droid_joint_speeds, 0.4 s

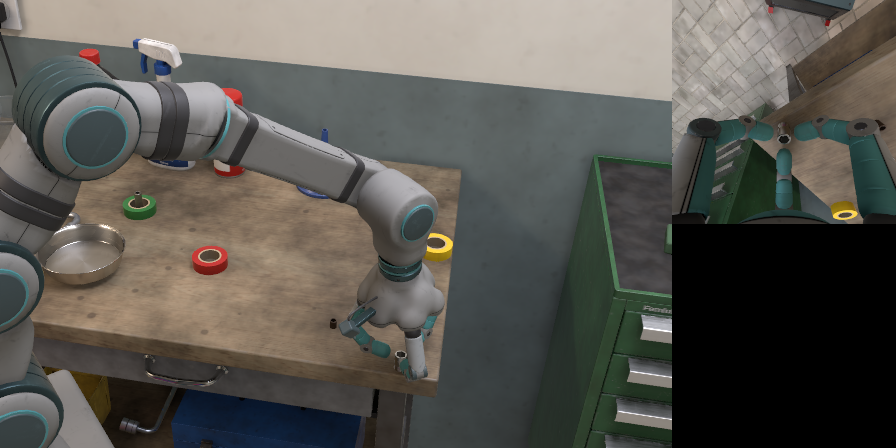R joints -1 5 25 94 1 50 -70, 568 -56 920, 12 2 -99, 34 94 6, 32, tips 0 -26 161, 22 13 161, -22 13 161. Camera -52 -740 1771, 48 68 -56, 82 -57 3

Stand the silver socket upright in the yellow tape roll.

[0.00, 0.00, 0.00, 0.00, 0.00, 0.00, 0.00, 0.90, 0.000, 0.019, 0.000, -0.019, -0.011, 0.002, 0.018, -0.010, 0.002]
